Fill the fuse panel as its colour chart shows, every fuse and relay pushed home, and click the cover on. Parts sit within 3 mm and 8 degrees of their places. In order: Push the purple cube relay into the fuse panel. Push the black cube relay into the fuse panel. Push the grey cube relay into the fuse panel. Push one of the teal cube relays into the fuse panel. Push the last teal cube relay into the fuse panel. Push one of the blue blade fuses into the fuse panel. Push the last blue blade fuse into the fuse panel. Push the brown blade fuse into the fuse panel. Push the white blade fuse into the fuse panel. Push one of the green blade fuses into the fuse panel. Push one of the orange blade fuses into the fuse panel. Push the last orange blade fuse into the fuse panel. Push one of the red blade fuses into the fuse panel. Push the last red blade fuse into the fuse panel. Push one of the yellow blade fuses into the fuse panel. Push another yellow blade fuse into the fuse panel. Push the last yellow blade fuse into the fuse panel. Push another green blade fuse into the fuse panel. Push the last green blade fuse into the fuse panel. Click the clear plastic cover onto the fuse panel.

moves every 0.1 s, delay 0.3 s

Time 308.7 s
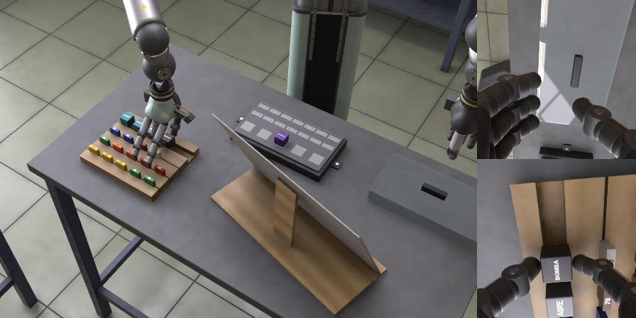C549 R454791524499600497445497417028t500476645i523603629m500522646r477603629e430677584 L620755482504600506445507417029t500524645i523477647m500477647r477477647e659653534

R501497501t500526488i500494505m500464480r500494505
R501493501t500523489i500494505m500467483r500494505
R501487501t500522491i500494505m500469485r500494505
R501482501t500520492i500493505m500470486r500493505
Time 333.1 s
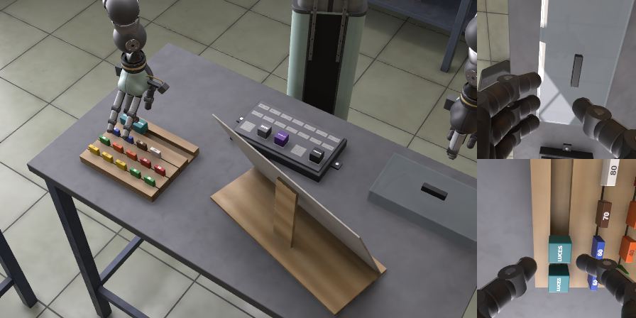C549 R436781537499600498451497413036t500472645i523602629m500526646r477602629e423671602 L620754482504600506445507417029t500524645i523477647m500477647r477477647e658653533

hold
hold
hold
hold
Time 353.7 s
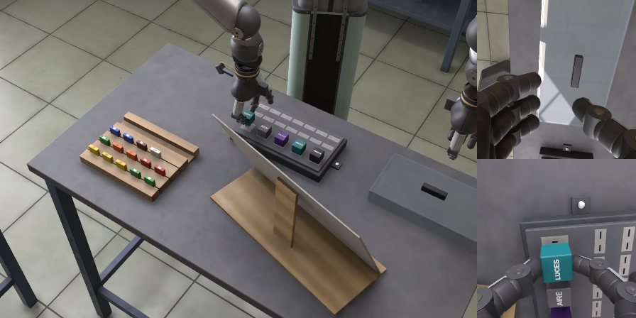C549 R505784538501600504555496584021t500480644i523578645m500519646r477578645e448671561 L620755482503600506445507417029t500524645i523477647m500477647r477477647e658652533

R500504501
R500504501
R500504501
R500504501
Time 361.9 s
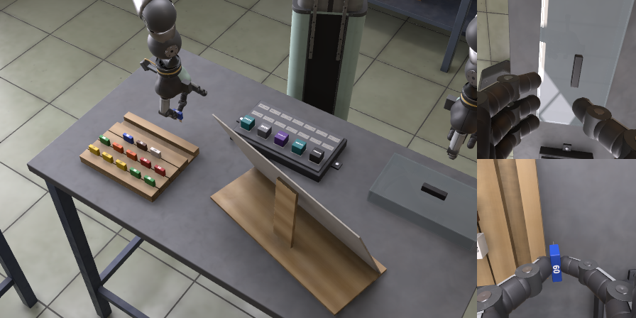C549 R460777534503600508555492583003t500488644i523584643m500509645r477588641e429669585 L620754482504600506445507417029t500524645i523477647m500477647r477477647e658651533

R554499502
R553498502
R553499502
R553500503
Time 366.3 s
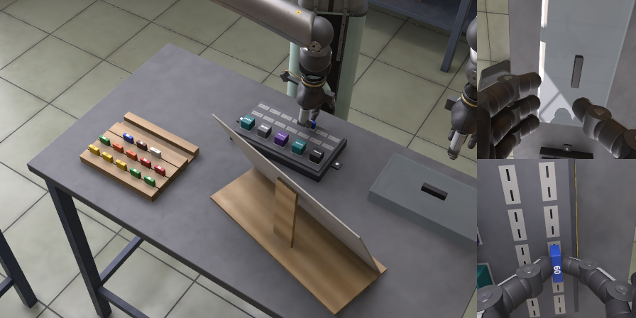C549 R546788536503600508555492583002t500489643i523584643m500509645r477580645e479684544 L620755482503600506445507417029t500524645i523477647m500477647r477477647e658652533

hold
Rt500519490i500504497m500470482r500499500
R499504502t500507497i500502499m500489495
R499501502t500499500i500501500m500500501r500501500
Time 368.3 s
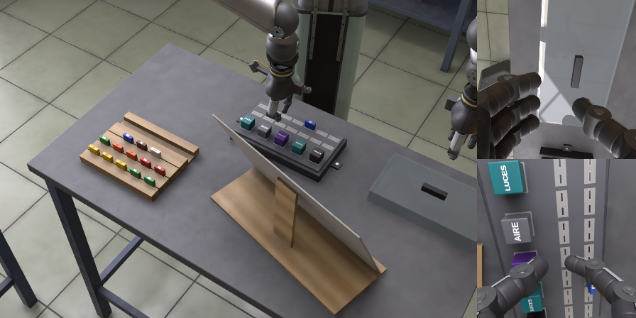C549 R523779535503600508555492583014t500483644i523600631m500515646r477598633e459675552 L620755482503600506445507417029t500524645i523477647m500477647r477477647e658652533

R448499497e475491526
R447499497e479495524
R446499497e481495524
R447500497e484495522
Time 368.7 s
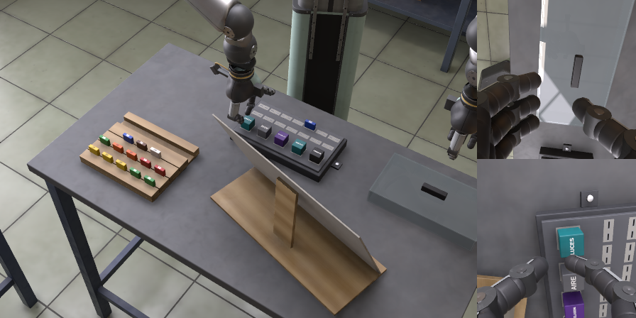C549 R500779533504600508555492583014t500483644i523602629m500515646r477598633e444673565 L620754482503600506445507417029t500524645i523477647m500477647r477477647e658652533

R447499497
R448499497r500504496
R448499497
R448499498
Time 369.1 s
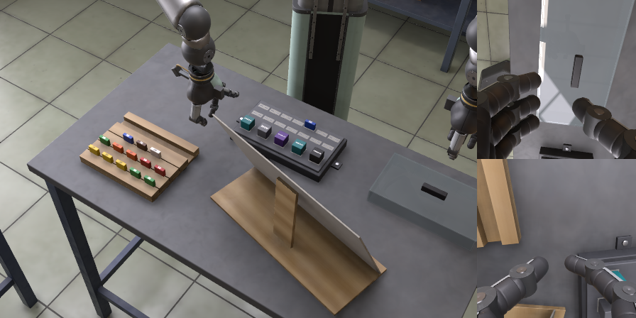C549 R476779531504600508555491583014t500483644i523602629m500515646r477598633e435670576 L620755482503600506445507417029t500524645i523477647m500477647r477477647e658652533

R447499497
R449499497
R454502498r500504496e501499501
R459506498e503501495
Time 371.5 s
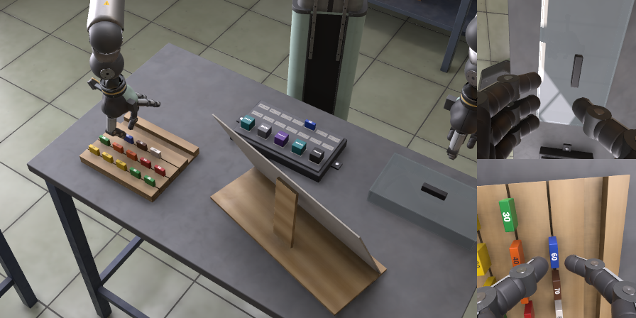C549 R427787527503600508554492583014t500483644i523602629m500515646r477603629e430672584 L620754482504600506445507417029t500524645i523477647m500477647r477477647e658652533

R501503501
Rt500505500
Rt500507497i500499501m500490496r500498502
Rt500514494i500495504m500480490r500494505
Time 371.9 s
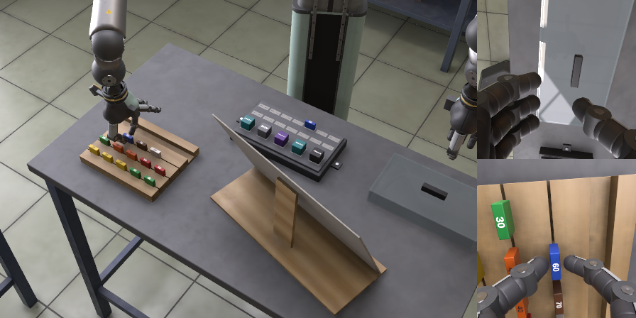C549 R427791527503600508554492583011t500484645i523602629m500513647r477603629e431674582 L620755482504600506445507417029t500524645i523477647m500477647r477477647e658652533

Ri500494505m500480490
Ri500494505r500494505
R501498501i500494505r500494505
R501493501i500493505r500494505
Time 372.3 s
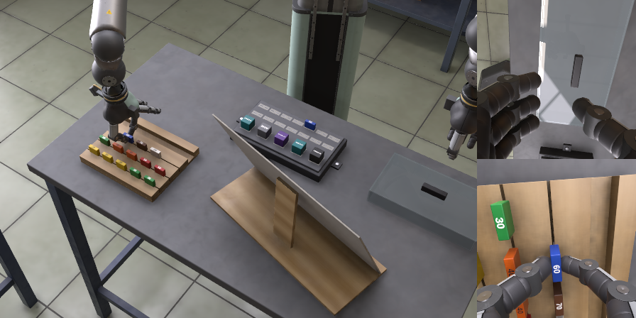C549 R427792527503600508555492583004t500488644i523600631m500510646r477600632e431675582 L620754482504600506445507417029t500524645i523477647m500477647r477477647e658652533

R501487501i500493505r500493505
R501481501i500493504
R503477502i500493504
R508475503i500493504m500482492r500497502
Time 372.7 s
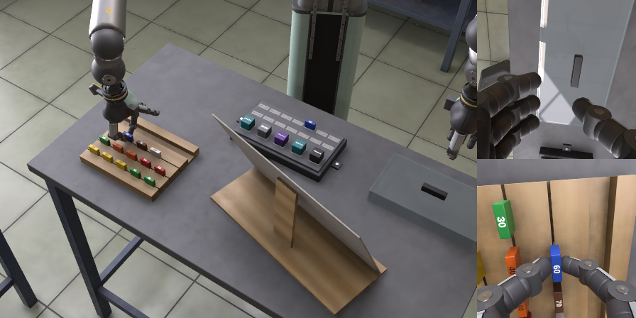C549 R427790527503600508555492583003t500488644i523592637m500509646r477593637e431674582 L620755482504600506445507417029t500524645i523477647m500477647r477477647e658652533

R517476505i500493504r500496502
R528481508i500493504
R538487511t500511495i500494503
R547493513m500483492r500496502e500496499 Le497501499
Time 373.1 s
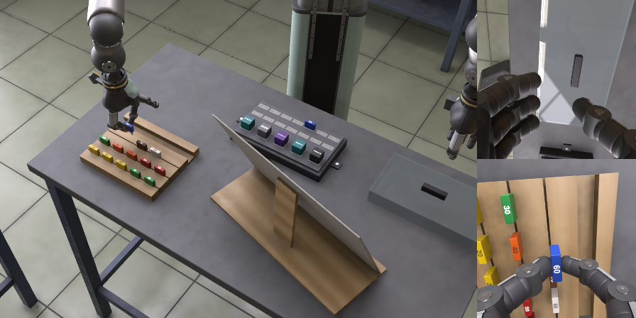C549 R429780528503600507555492583003t500488644i523585642m500509646r477588640e429670586 L620754482504600506445507417029t500524645i523477647m500477647r477477647e658652533

R553497514t500510496m500484493r500496502
R556499514m500485493r500496502
R555500515r500497501
R554500515t500509496r500497501
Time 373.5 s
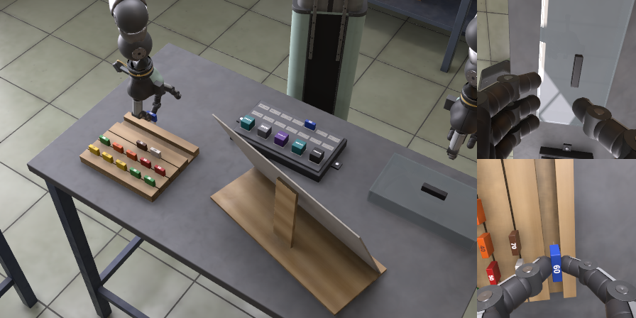C549 R443776531503600507555492583003t500488644i523579645m500509646r477585642e427667589 L620754482504600506445507416029t500524645i523477647m500477647r477477647e658652533

R555499515m500486494r500497501
R555499515e513502476
R555499515e515501474
R554499514e520504469
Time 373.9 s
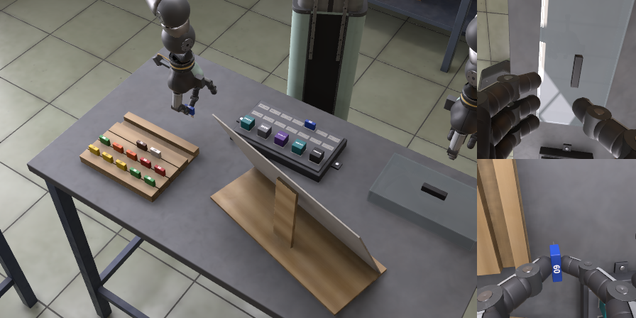C549 R470776538502600507555493584003t500488644i523578645m500510646r477579644e429668586 L620754482504600506445507417029t500524645i523477647m500477647r477477647e658652533

R554500515t500512495i500501499m500482491r500501500e522507469
R549502514t500520489i500503498m500470482r500503499e524509470
R541504511t500526485i500502499m500463474r500502499e522507474
R531508509i500501500m500462474r500499500
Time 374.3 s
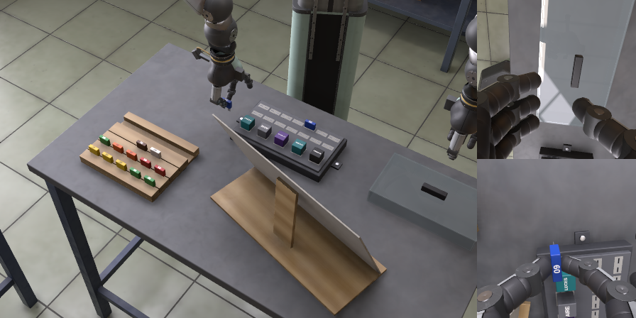C549 R494776544502600507554493584004t500488644i523578645m500510646r477578645e435670575 L620755482504600506445507417029t500524645i523477647m500477647r477477647e658652533

R521512506i500499501
R510515504i500498501m500462474r500498501
R502515502
R499509501
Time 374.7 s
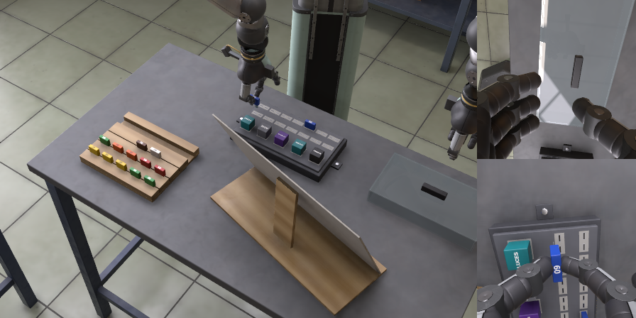C549 R510779549503600507554492584002t500489644i523580644m500509646r477579644e445673564 L620755482503600506445507417029t500524645i523477647m500477647r477477647e658652533

hold
R500499501
hold
hold
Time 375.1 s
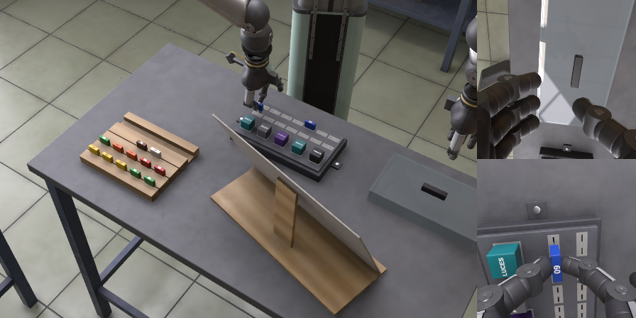C549 R512784549503600507554492584002t500489644i523578645m500509646r477578645e447677562 L620755482503600506445507417029t500524645i523477647m500477647r477477647e658652533

hold
R499499501
R498499501
hold
hold
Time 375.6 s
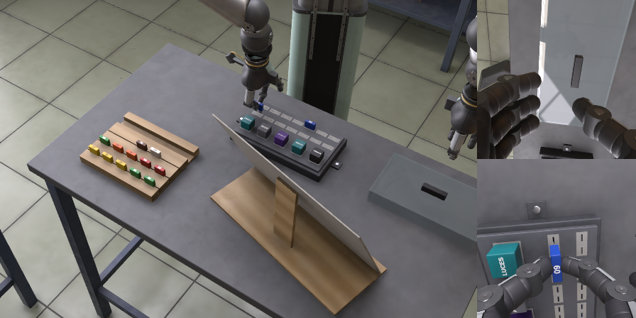C549 R512784549503600507554492584002t500489644i523578645m500509646r477578645e447677562 L620755482503600506445507417029t500524645i523477647m500477647r477477647e658652533

hold
R500500501501501500500
R500501502501501499500
R500502502
R500503502
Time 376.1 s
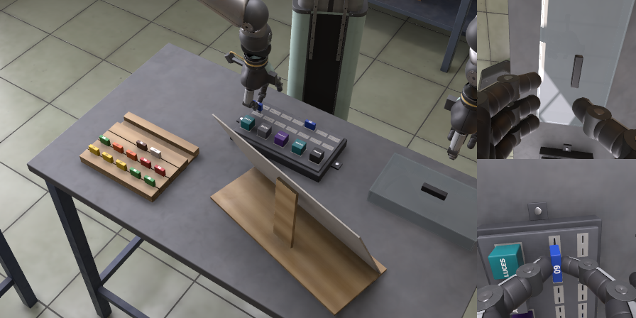C549 R511784549503600507555492583002t500489644i523578645m500509646r477578645e447677562 L620755482503600506445507417029t500524645i523477647m500477647r477477647e658652533

R500505502
R500505502
R500505501
R500504500
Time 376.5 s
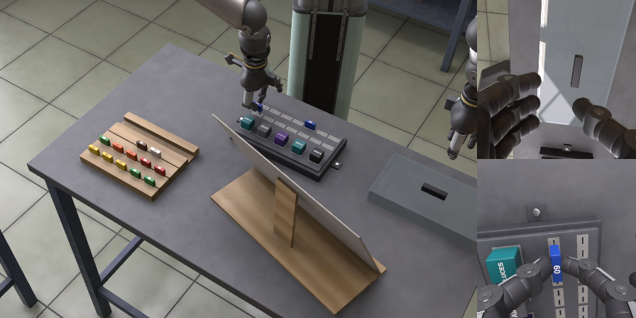C549 R511785549504600508555491583002t500489644i523578645m500509646r477578645e447678563 L620755482503600506445507417029t500524645i523477647m500477647r477477647e658652533

R500504501
R500504501
hold
hold
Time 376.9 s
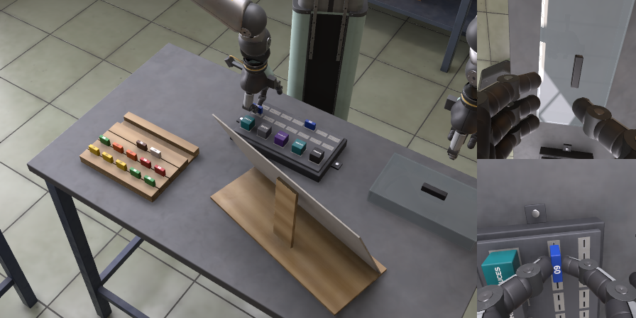C549 R511787550504600508555491583002t500489644i523578645m500509645r477578645e447679563 L620754482503600506445507417029t500524645i523477647m500477647r477477647e658652533

R499504501
R499506501
R499508502
R499509502
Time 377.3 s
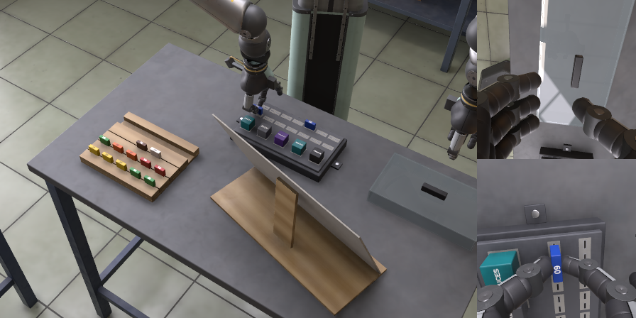C549 R511788549504600508555491583002t500489644i523578645m500509645r477578645e447680562 L620755482503600506445507417029t500524645i523477647m500477647r477477647e658652533

R499510502
R499507501
R499507501
Rt500519490m500470482
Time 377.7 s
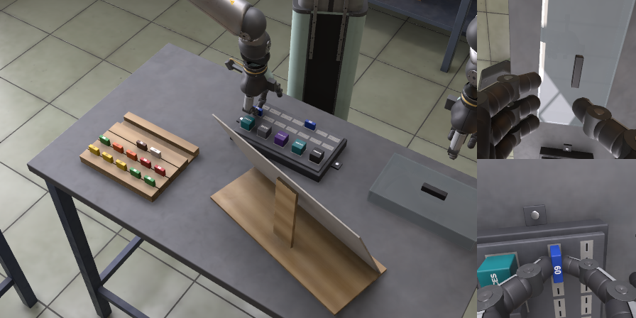C549 R511790549504600508555491583002t500490643i523578645m500509645r477578645e447681563 L620755482503600506445507417029t500524645i523477647m500477647r477477647e658652533

R500504502t500507497m500488495
R500501502t500499500m500499500
R500500502501500500500m500500501
R500499502t500499500
R500498502m500500499
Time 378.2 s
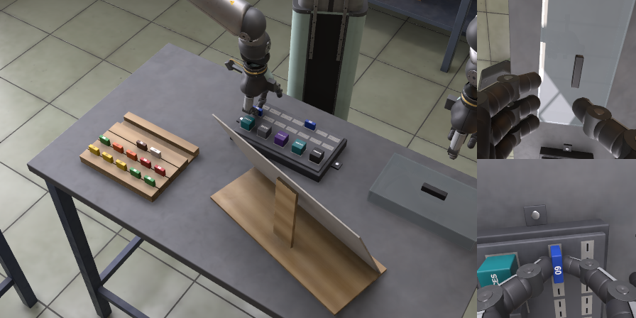C549 R511790549504600508555491583002t500490643i523578645m500510645r477578645e447681562 L620755482503600506445507417029t500524645i523477647m500477647r477477647e658652533

R500496502t500497500m500501499
R500490502m500502499
R499484501
R494481498m500501500e496487502
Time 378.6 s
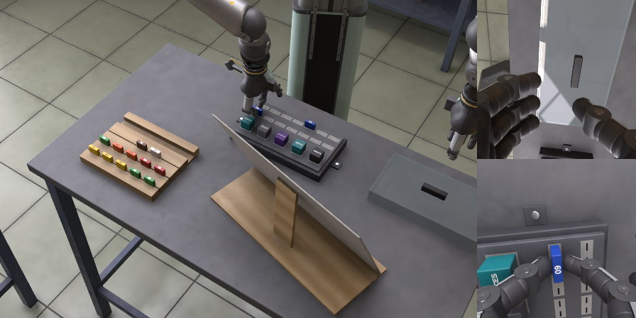C549 R511789549504600509555490583007t500487644i523578645m500512647r477578645e447681562 L620755482503600506445507417029t500524645i523477647m500477647r477477647e658652533

R486481495t500499500i500512494m500502500r500512494e492485506
R476486492t500498501i500516491m500502501r500516491e487486512
R467491489i500519488r500519488
R459495486t500498501
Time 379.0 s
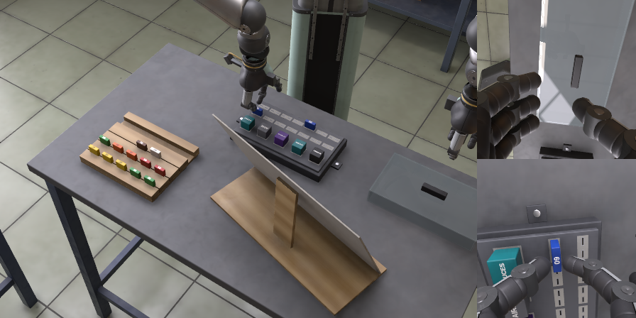C549 R510783549504600509555491583010t500485644i523578645m500513646r477578645e446677563 L620754482503600506445507417029t500524645i523477647m500477647r477477647e658652533

R454498484i500510492m500501500r500510492
R452499482499500501500
R452500482
R453499483i500502498r500502498
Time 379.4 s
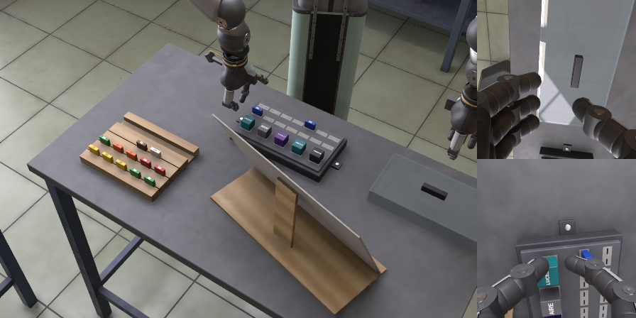C549 R496779544504600509555490583014t500484644i523596634m500515647r477596635e438672571 L620755482503600506445507417029t500524645i523477647m500477647r477477647e658652533

R453499483
R452499483e496496507
R452499483e499495501
R453498483
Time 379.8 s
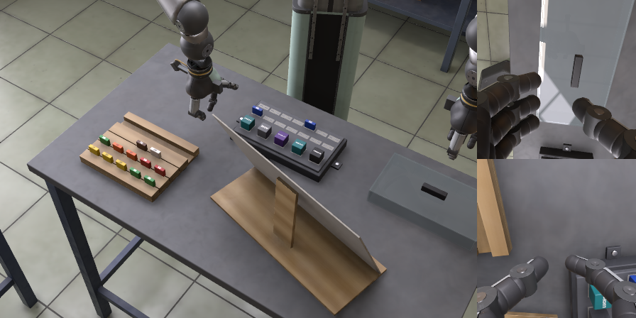C549 R476779536504600509555491583015t500483645i523602630m500516646r477602630e433670579 L620754482503600506445507417029t500524645i523477647m500477647r477477647e658652533

R454499483
R458503486499500501500
R465506487
R474512491
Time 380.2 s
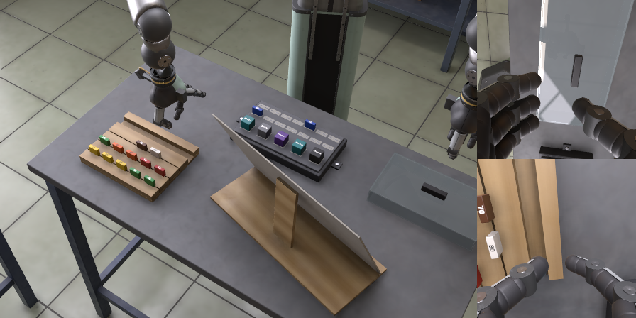C549 R454779528504600509555491583015t500483645i523602629m500516646r477602629e431668582 L620754482503600506445507417029t500524645i523477647m500477647r477477647e658651533

R483515494
R492510498
R498503500
hold
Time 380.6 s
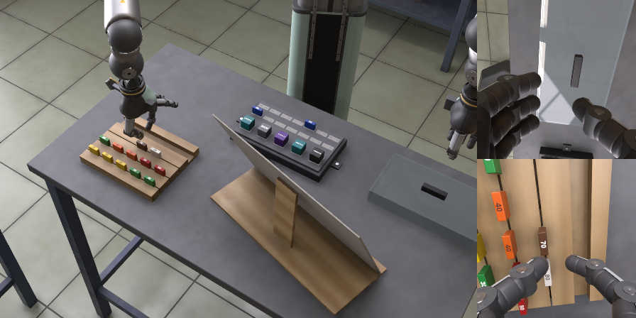C549 R438783522504600508555491583015t500483645i523602629m500516646r477602629e433671579 L620754482504600506445507417029t500524645i523477647m500477647r477477647e658652533

hold
hold
hold
hold
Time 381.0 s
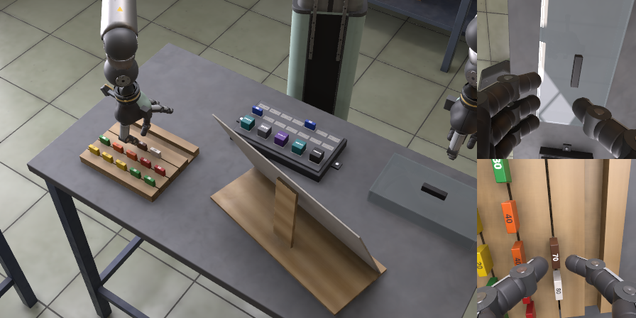C549 R436786521503600508555492583015t500483645i523602629m500516646r477602629e433672578 L620755482504600506445507417029t500524645i523477647m500477647r477477647e658652533

R502498501
hold
hold
hold
R501505501
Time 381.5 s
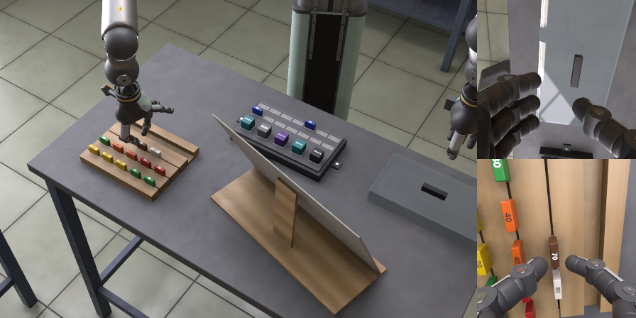C549 R436785521503600508555492583015t500483645i523602629m500516646r477602629e433672578 L620754482504600506445507417029t500524645i523477647m500477647r477477647e658652533

R501510501500499500500
R501512501
R501511500t500501500m500499500
R501507501t500504500m500495500
R501503501
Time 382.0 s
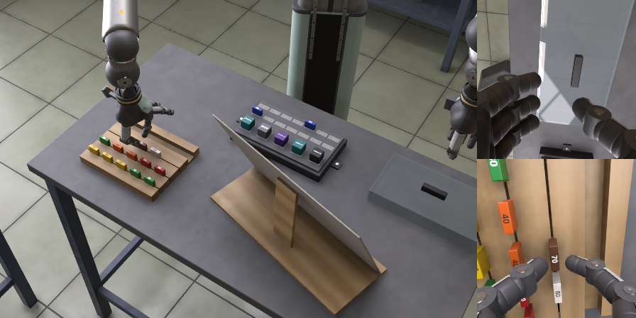C549 R437788521503600508555492583015t500483645i523602629m500516646r477602629e434673577 L620754482504600506445507417029t500524645i523477647m500477647r477477647e658652533

Rt500504500m500495500
Rt500503499i500500501m500495498r500500501
Rt500511495i500497503m500483492r500497503
Rt500518491i500494505m500473484r500494505
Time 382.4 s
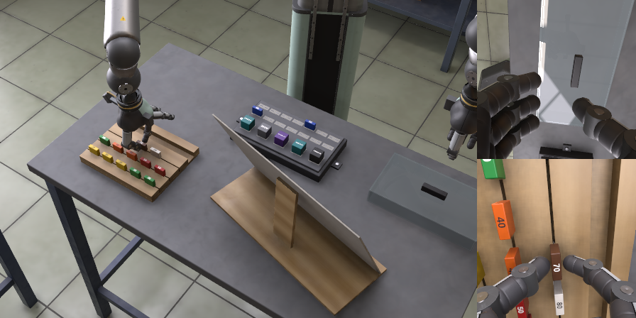C549 R437791521503600508554492583011t500485645i523602629m500514647r477602629e435675576 L620755482504600506445507417029t500524645i523477647m500477647r477477647e658652533

Rt500519490i500494505m500472484r500494505
R501498502t500519491i500494505r500494505
R501493502t500519491i500494505m500472484r500494505
R501487501t500519490i500493505r500493505
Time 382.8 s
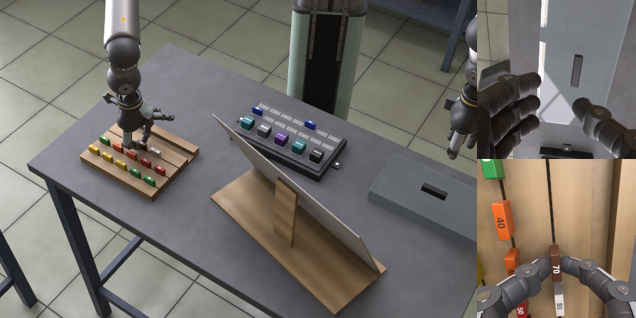C549 R437792521503600508554492583004t500488644i523601630m500509645r477601630e435676576 L620754482504600506445507417029t500524645i523477647m500477647r477477647e658652533

R501481501i500493505r500493505
R502478501t500518491i500494504r500494504
R508477503i500494504r500494504e498487501
R516478504
